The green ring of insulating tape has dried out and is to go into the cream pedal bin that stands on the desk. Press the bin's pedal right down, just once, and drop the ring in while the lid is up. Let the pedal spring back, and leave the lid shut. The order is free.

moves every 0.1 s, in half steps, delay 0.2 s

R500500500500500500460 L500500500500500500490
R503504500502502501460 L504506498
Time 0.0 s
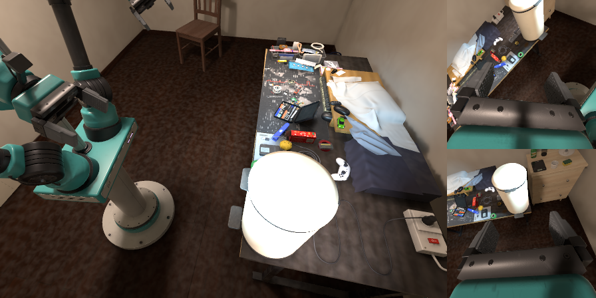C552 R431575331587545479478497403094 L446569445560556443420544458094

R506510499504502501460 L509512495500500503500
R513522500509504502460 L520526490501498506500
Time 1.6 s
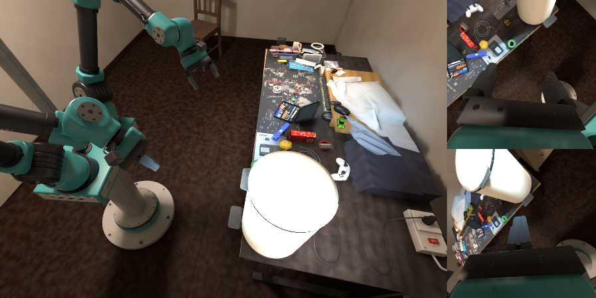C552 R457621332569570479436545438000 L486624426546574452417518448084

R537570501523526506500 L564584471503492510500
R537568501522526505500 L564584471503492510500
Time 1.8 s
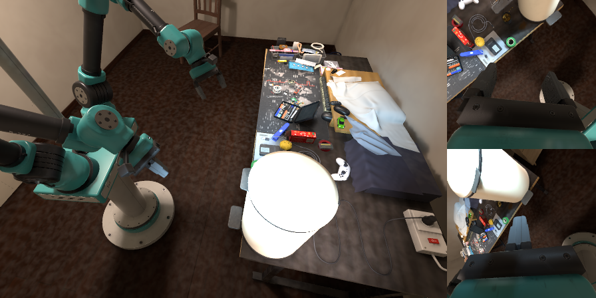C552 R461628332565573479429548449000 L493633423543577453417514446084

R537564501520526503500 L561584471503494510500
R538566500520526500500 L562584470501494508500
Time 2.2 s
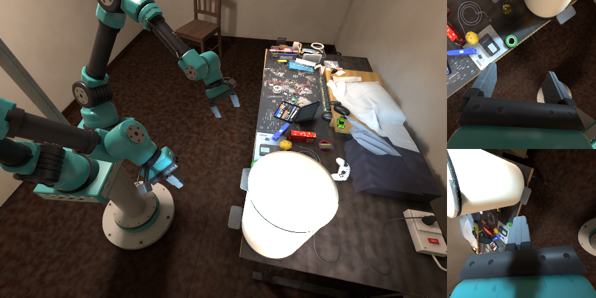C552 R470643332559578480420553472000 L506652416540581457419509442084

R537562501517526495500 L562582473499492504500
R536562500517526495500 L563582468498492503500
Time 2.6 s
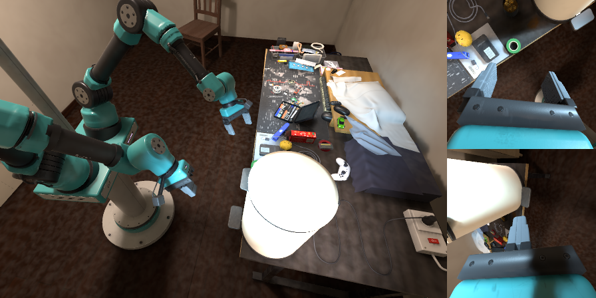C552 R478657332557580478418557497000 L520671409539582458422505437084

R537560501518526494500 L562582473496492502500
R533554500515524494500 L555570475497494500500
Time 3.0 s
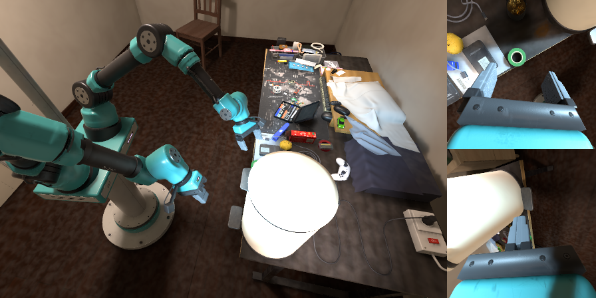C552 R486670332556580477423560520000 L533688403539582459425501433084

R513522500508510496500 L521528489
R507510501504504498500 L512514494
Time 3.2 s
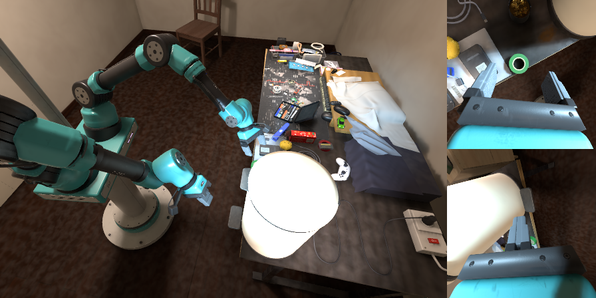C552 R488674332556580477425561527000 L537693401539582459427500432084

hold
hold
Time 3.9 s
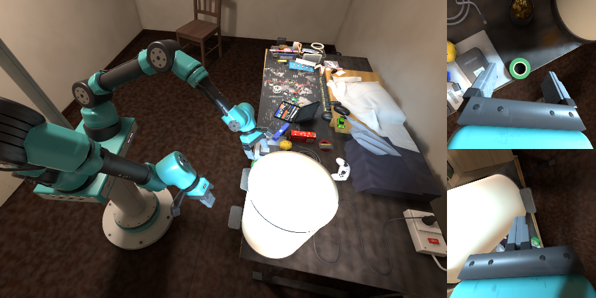C552 R489676332556579477426561530000 L539696400540582459427500431084

L507564491
L509570489
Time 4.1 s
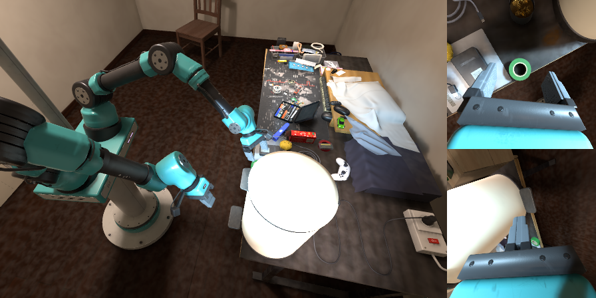C552 R489676332556579477426561530000 L539700399539582459427500431084

L508562486
L509548489
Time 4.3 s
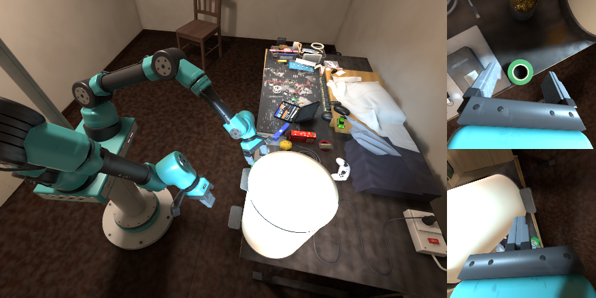C552 R489676332556579477426561530000 L540708398539582459427500431084

L508534493500500500460
L505522497500500500460
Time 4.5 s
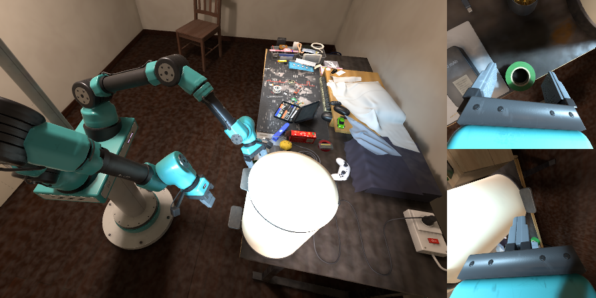C552 R489676332556579477426561530000 L541714397539582459427500431084

L502514497500500500460
L501504498498500499460
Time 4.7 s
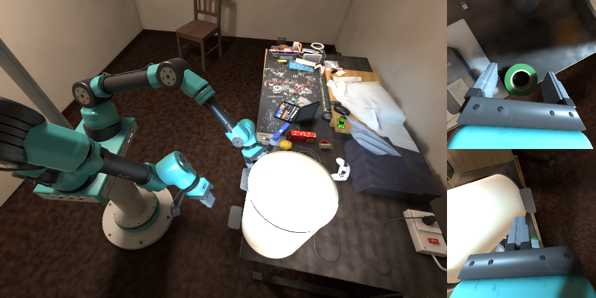C552 R489676332556579477426561530000 L542717396539582459427500431073

L500502500500500500460
L500502500500500500490
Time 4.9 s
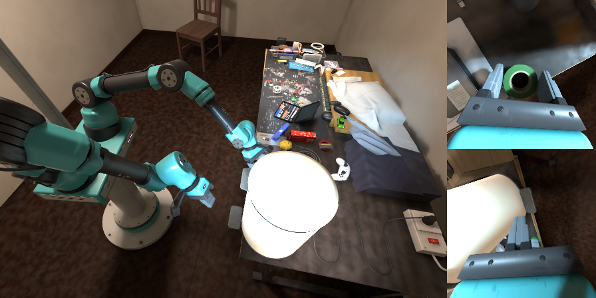C552 R489676332556579477426561530000 L542717396540582458427500431061

L500500500500500500490
L500500500500500500490
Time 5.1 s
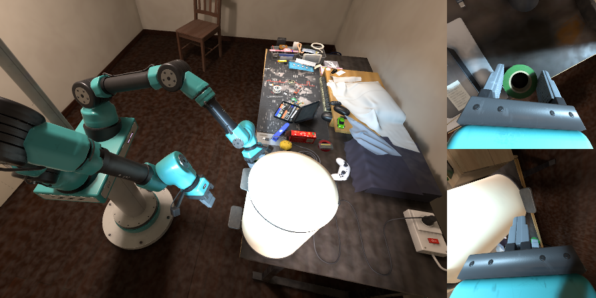C552 R489676332556579477426561530000 L542717396539582458427500431061

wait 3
R504508498 L498494503
R510518500 L495484506
R518534499500500497500 L494466511
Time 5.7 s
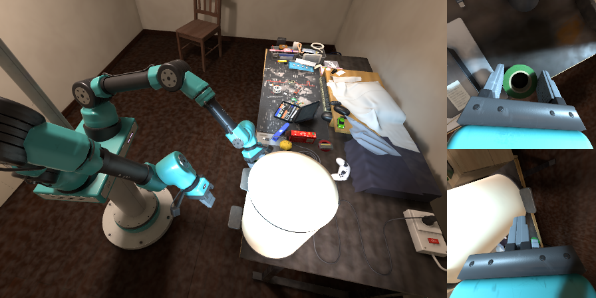C552 R489676332556579477426561530000 L542717396539582458427500431061

R527546498498500496500 L491450511
R534560499498500496500 L489432501498504499500
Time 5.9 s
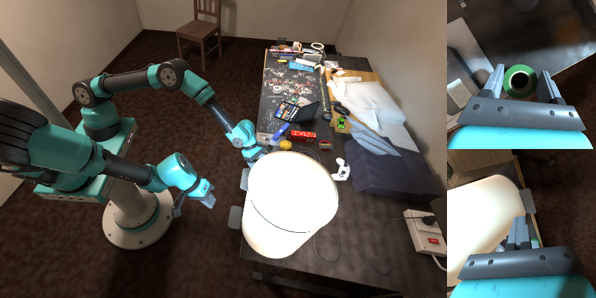C552 R491678332556579477426561530000 L541715397540582458427500431061

R537568498498500496500 L489416489498506499500
R535564497 L491406475497506500500
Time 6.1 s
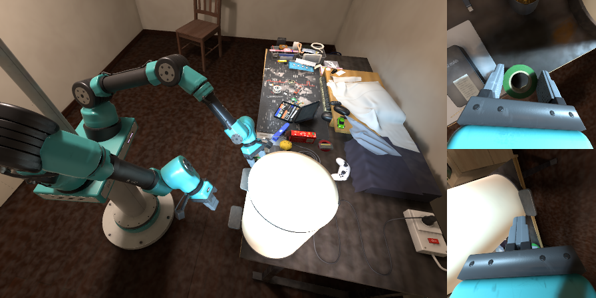C552 R494684332558578477427562529000 L540708398540582458427500432061

R530556498500498497500 L493398467496508499500
R520536498 L493398461495508496500
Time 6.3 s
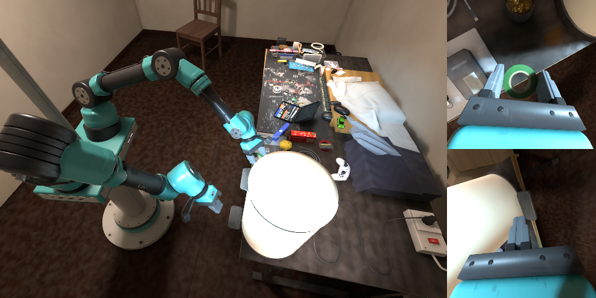C552 R498692332559577476428563529000 L539699396539581457425500433061

R511524499 L492396458495508496500
R507510501 L491396460496508499500
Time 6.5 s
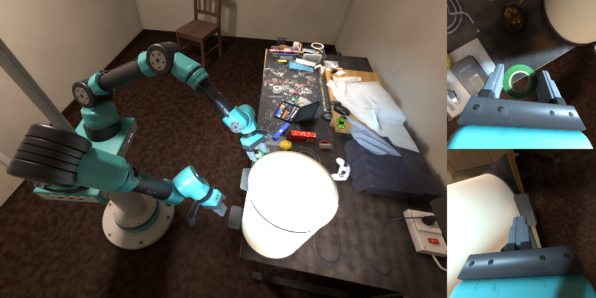C552 R501697331559577476428564528000 L538688392538580454424500436061

L493398461496508499500
L493398461497510498500
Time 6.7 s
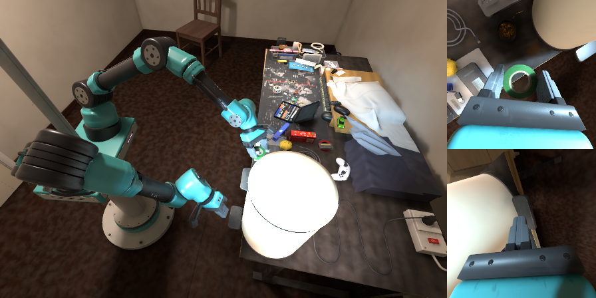C552 R502699331559577476429564528000 L537676388538579452422500438061

L493396461497510498500
L493396461497510498500
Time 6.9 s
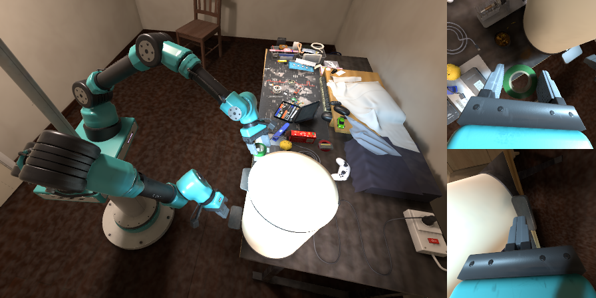C552 R502699331560577476429564528000 L536666384537578449420499440061

L494400462497508498500
L493398461498508499500
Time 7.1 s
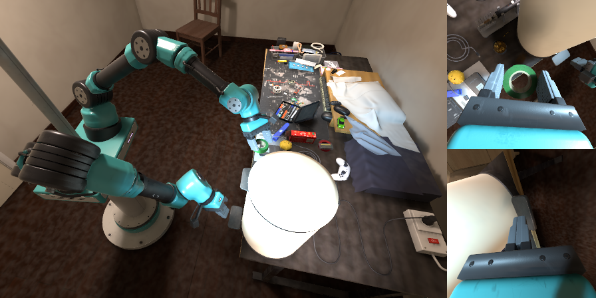C552 R502699331560577476429564528000 L535654379536577447418499443061

L491402463500510500500
L492408465500510500500
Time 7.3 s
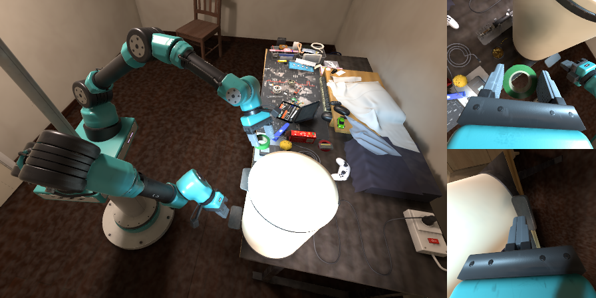C552 R502699331560577476429564528000 L534640374534576445415500447061

L494420469500508500500
L496442476
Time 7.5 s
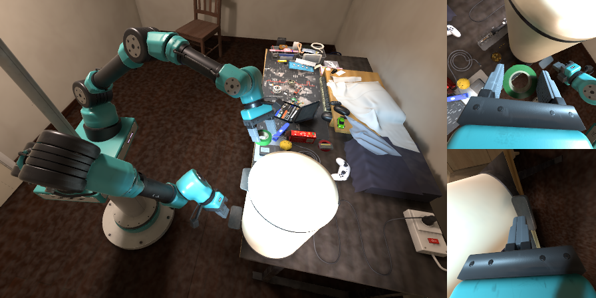C552 R502699331560577476429564528000 L534632371532576444414500449061

L498466486498502499500
L501484493
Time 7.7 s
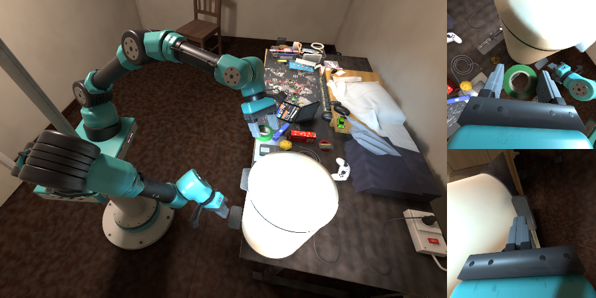C552 R502699331560577476429564528000 L533624368531577444412500452061

L500494497
hold
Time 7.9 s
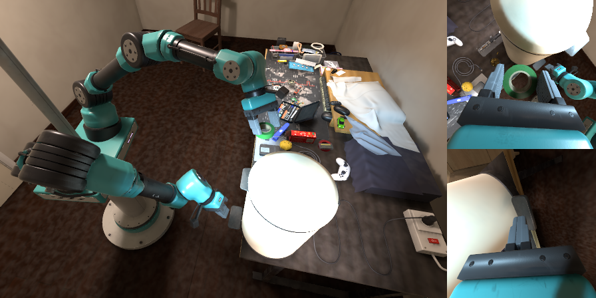C552 R502699331560577476429564528000 L533621367531576443412500452061

hold
R509506502
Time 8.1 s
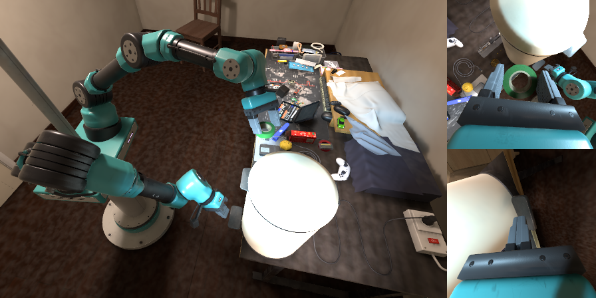C552 R502699331560577477429564528000 L533621367531576443412500452061

R519514502500498500500
R533524503500496500500
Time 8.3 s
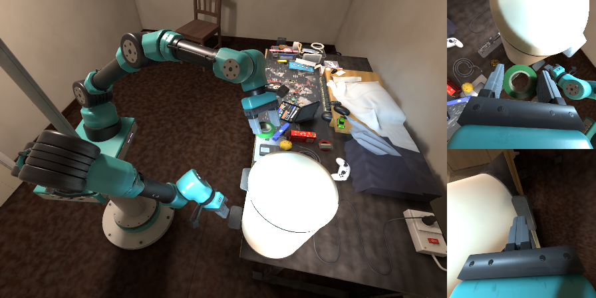C552 R503700331560577476429564528000 L533621367531576443412500452061

R539530503500494500500
R533532503
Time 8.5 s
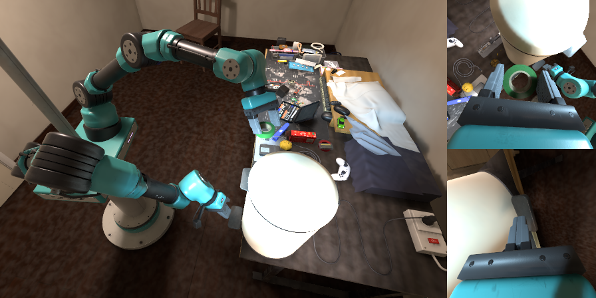C552 R506702332560577477428564527000 L533621367531576443412500452061

R522530502
R510526500
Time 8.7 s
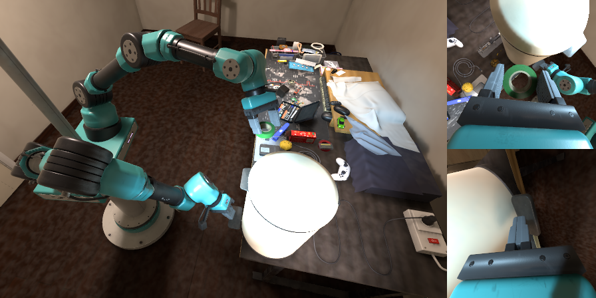C552 R510706332560577478428564526000 L533621367531576443412500452061

R503522500
R500520500
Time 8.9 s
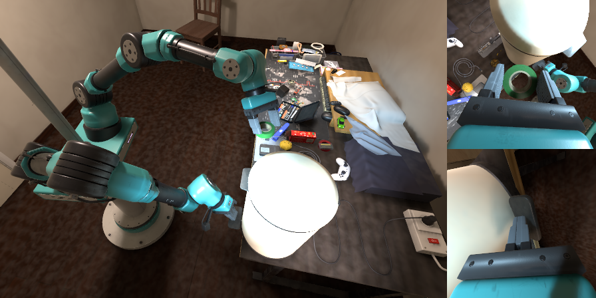C552 R511708332560577478428564526000 L533621367531576443412500452061

R500526500
R500532500
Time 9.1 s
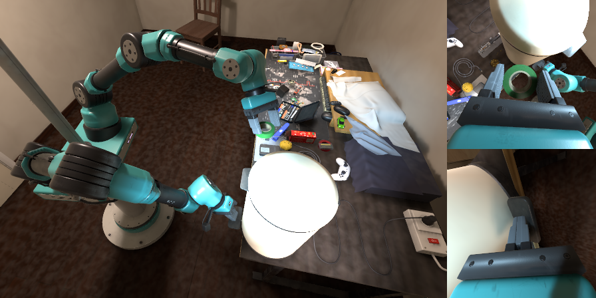C552 R511709332561576478428564526000 L533621367531576443412500452061

R500534500
R500532500
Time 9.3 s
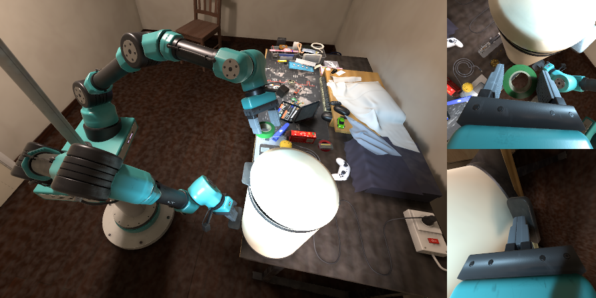C552 R511710332561576478428565526000 L533621367531576443412500452061

R500530500
R500528500
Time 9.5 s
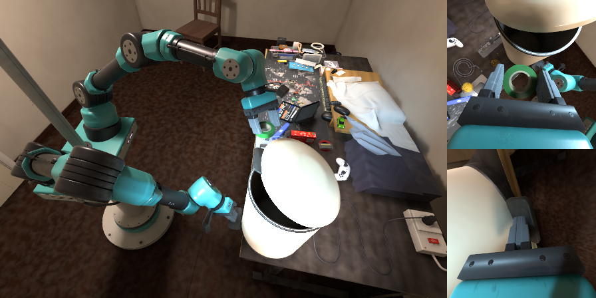C552 R511712332561576478428565526000 L533621367531576443412500452061

R500528500
R500526500
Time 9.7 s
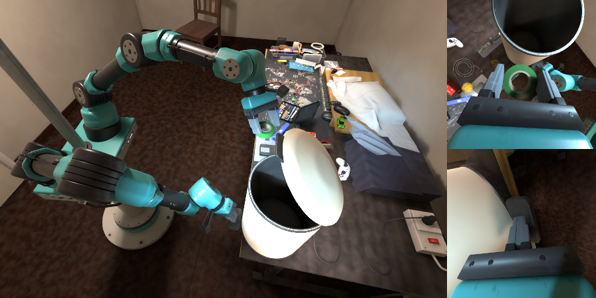C552 R511714332561576478428565526000 L533621367531576443412500452061

R500524500
R500520500
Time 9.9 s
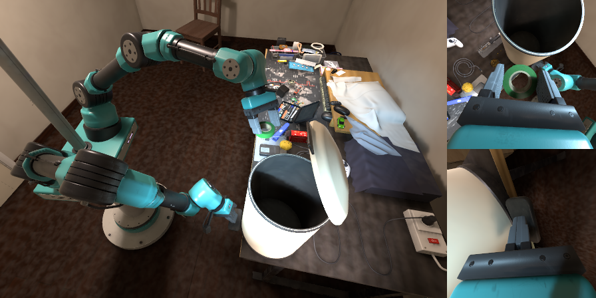C552 R511715332561576478428565526000 L533621367531576443412500452061

R499518502
hold
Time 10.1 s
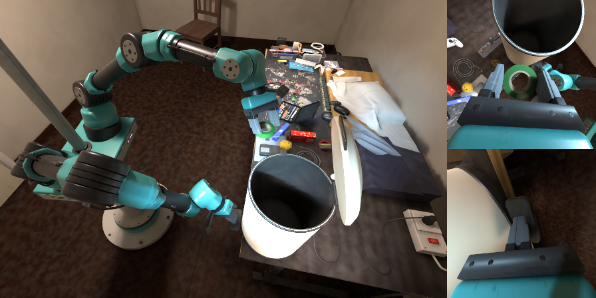C552 R511716332561576478428565526000 L533621367531576443412500452061

hold
L503498487497500498500
R499518502 L504496470492498494500
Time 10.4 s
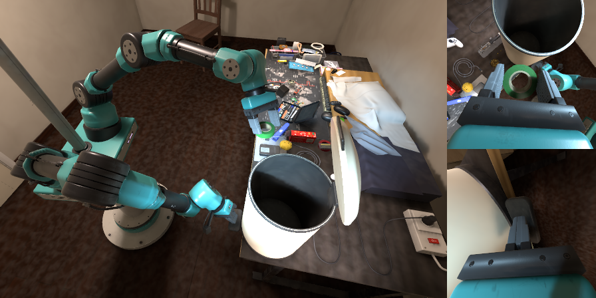C552 R511716332561576478428565526000 L533621367531576443412500452061

L506492444485494490500
L508488425477490487500
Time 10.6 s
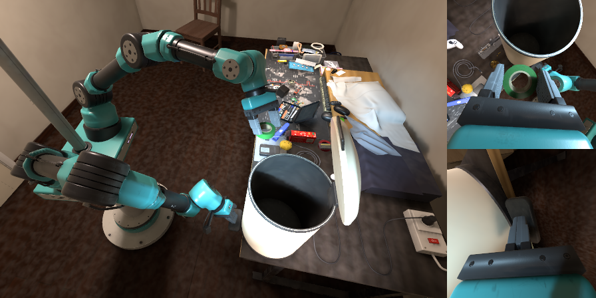C552 R511716332561576478428565526000 L533621364533574441412500452061

L511490409477488487500
L510492406481488488500
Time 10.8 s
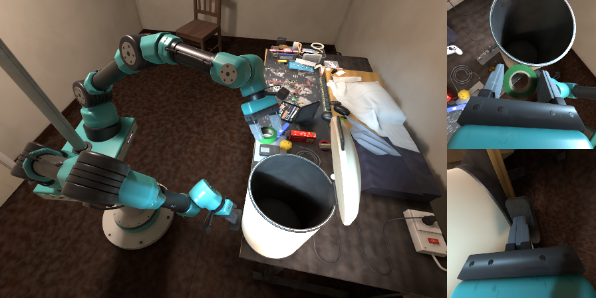C552 R511716332561576478428565526000 L534619353540565435415500447061

L508508412491490493500
L506520421495494496500
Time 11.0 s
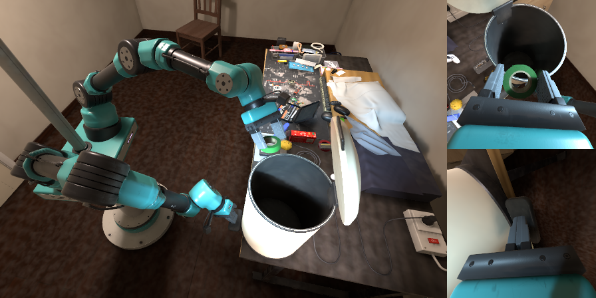C552 R511716332561576478428565526000 L535618346543561434417500445061

L507534437
L506540447498498499500
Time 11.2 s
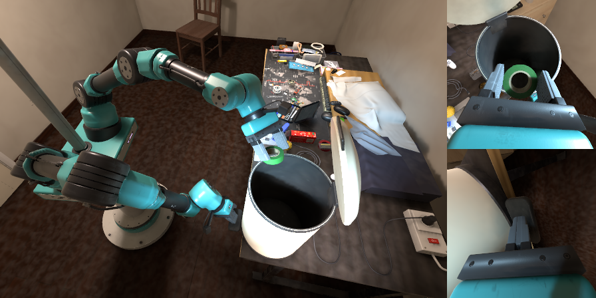C552 R511716332561576478428565526000 L535620337546560434418500443061

L506534464
L503522477500500500517
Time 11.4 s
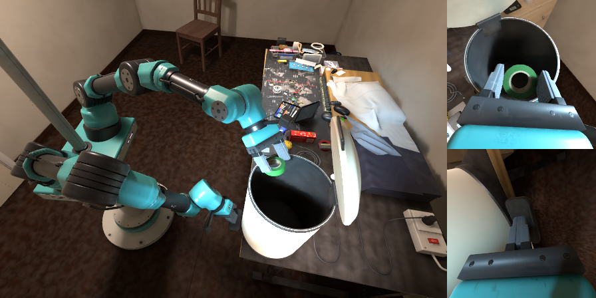C552 R511716332561576478428565526000 L536625331546559434418500442061

L500508490
hold
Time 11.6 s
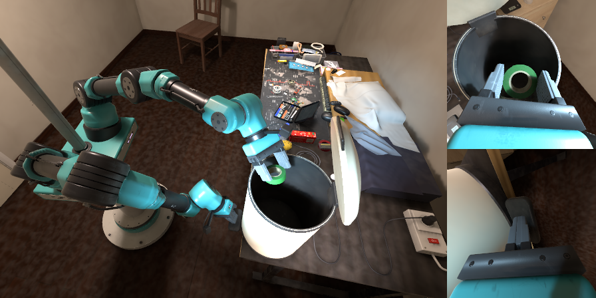C552 R511716332561576478428565526000 L536627329547559434418500442064

hold
hold
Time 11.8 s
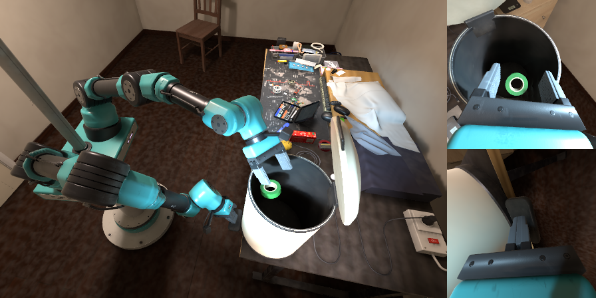C552 R511716332561576478428565526000 L536627328546559434418500442078

hold
L498496509
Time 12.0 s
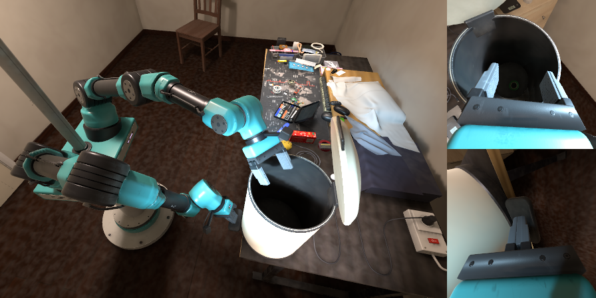C552 R511716332561576478428565526000 L536627328546559434418500442078

L495488519
L490476538
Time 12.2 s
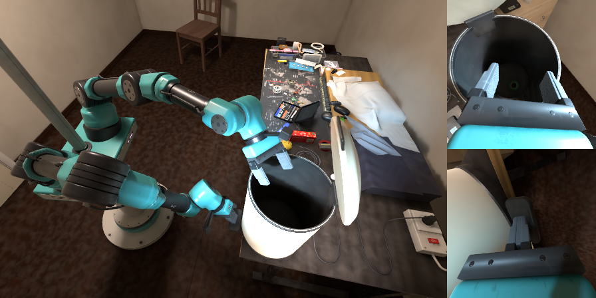C552 R511716332561576478428565526000 L535627329546559434418500442078

L482470555502502501500
R499514502 L476468573508504503500
